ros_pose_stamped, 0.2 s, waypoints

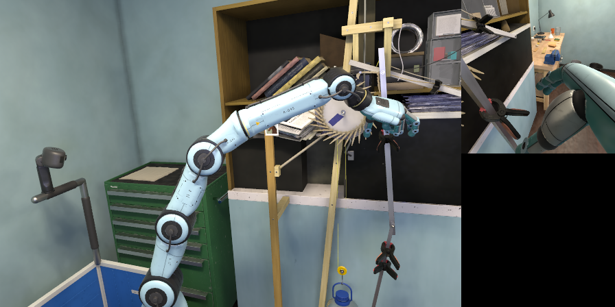R 949 343 1304, 6 59 -80, 100 1 8, 107, tips 18 -7 148, 28 118 149, 7 118 149, -12 48 79, -26 47 71. Camera 904 -791 1512, -40 89 -23, 92 39 -8
pose: {position: {x: 0.9486, y: 0.3428, z: 1.3043}, orientation: {x: -0.660, y: -0.682, z: -0.247, w: 0.194}}
gripper: {position: 0.1072}
thumb: {thumb_x: 0.0181, thumb_y: -0.0069, thumb_z: 0.1481}
index: {index_x: 0.0281, index_y: 0.1182, index_z: 0.1490}
middle: {middle_x: 0.0070, middle_y: 0.1180, middle_z: 0.1491}
ring: {ring_x: -0.0118, ring_y: 0.0477, ring_z: 0.0788}
little: {little_x: -0.0256, little_y: 0.0467, little_z: 0.0710}

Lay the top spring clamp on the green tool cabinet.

pose: {position: {x: 0.9499, y: 0.3610, z: 1.2791}, orientation: {x: -0.661, y: -0.682, z: -0.248, w: 0.193}}
gripper: {position: 0.0973}
thumb: {thumb_x: 0.0181, thumb_y: -0.0020, thumb_z: 0.1481}
index: {index_x: 0.0281, index_y: 0.1119, index_z: 0.1490}
middle: {middle_x: 0.0070, middle_y: 0.1130, middle_z: 0.1491}
ring: {ring_x: -0.0118, ring_y: 0.0477, ring_z: 0.0794}
little: {little_x: -0.0254, little_y: 0.0466, little_z: 0.0715}
